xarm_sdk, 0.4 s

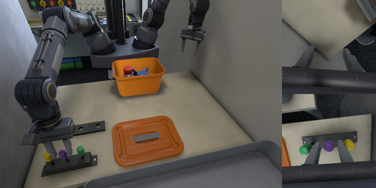R 709 -370 98, 20 -2 -98, -12 -99 0, 38. L 360 302 207, 0 0 -100, -81 -59 0, 65. Base. Camera 1025 -209 557, -72 25 -64, 32 95 1
right.set_servo_cartesian([709.0, -370.0, 98.1, -179.9, -11.9, -7.0])
right.set_gripper_position(295)
left.set_servo_cartesian([360.2, 301.6, 207.5, 179.8, -0.1, -54.0])
left.set_gripper_position(503)
base.move(0.0, 0.0, 0.0)

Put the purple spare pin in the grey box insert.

right.set_servo_cartesian([708.8, -369.3, 90.6, -179.9, -11.9, -7.0])
left.set_servo_cartesian([360.3, 301.4, 207.4, 179.8, -0.1, -54.0])
base.move(0.1, 0.0, 0.0)
